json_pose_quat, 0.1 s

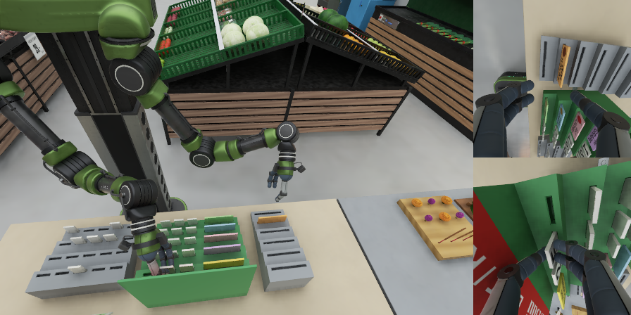R 537 297 1040, 29 26 -92, -96 6 -28, 3, tips 0 -11 146, 12 10 146, -12 10 146. L 279 681 1017, 17 -17 -97, 99 5 17, 56, tips 0 37 145, 12 -36 147, -12 -35 146. Base. Camera 763 442 1730, -68 11 -72, 10 99 5
{"right": {"position": [0.537, 0.297, 1.040], "rotation": [0.196, -0.687, 0.700, -0.009], "gripper": 0.003, "thumb": [0.000, -0.011, 0.146], "index": [0.012, 0.010, 0.146], "middle": [-0.012, 0.010, 0.146]}, "left": {"position": [0.279, 0.681, 1.017], "rotation": [0.122, 0.691, 0.713, -0.001], "gripper": 0.056, "thumb": [0.000, 0.037, 0.145], "index": [0.012, -0.036, 0.147], "middle": [-0.012, -0.035, 0.146]}, "base": [0.000, 0.000, 0.000]}

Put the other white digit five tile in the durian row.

{"right": {"position": [0.538, 0.297, 1.044], "rotation": [0.195, -0.687, 0.700, -0.010], "gripper": 0.007, "thumb": [0.000, -0.013, 0.145], "index": [0.012, 0.013, 0.146], "middle": [-0.012, 0.013, 0.146]}, "left": {"middle": [-0.012, -0.036, 0.146]}}
